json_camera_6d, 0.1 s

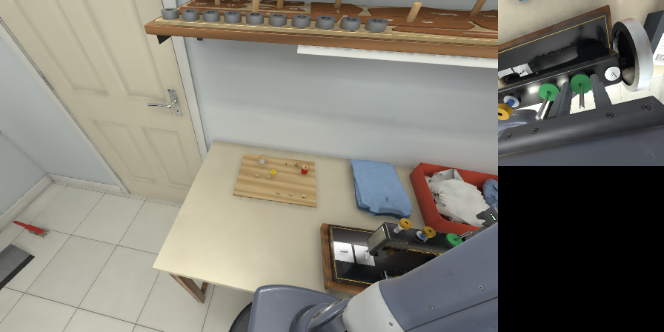R 580 189 516, 0 68 73, 99 12 -11, 33. Base. Camera 766, 0 -67 -74
{"arm": {"position": [0.580, 0.189, 0.516], "rotation": [0.160, -0.726, 0.669, 0.987, 0.117, -0.109], "gripper": 0.033}, "base": [0.000, 0.000, 0.000]}

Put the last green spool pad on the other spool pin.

{"arm": {"position": [0.580, 0.189, 0.517], "rotation": [0.160, -0.725, 0.670, 0.987, 0.118, -0.108], "gripper": 0.027}, "base": [0.000, 0.000, 0.000]}
